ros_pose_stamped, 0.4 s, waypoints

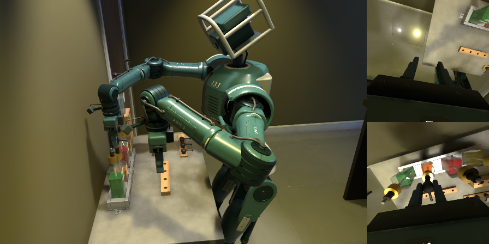R 526 18 236, 1 0 -100, -3 -100 0, 26. L 338 346 331, 0 0 -100, 0 -100 0, 46. Base. Camera 307 1064 821, -5 -89 -45, -100 8 -3
right_pose: {position: {x: 0.5259, y: 0.0177, z: 0.2358}, orientation: {x: -1.000, y: 0.013, z: -0.004, w: 0.001}}
right_gripper: {position: 0.0264}
left_pose: {position: {x: 0.3382, y: 0.3457, z: 0.3312}, orientation: {x: 1.000, y: -0.001, z: 0.000, w: 0.002}}
left_gripper: {position: 0.0462}
base: {forward: 0.0000, left: 0.0000, turn_left: 0.000}

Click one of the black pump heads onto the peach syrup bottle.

right_pose: {position: {x: 0.5259, y: 0.0176, z: 0.2254}, orientation: {x: -1.000, y: 0.013, z: -0.004, w: 0.001}}
right_gripper: {position: 0.0159}
left_pose: {position: {x: 0.3382, y: 0.3457, z: 0.3313}, orientation: {x: 1.000, y: -0.001, z: 0.000, w: 0.002}}
base: {forward: -0.0001, left: 0.0001, turn_left: 0.000}
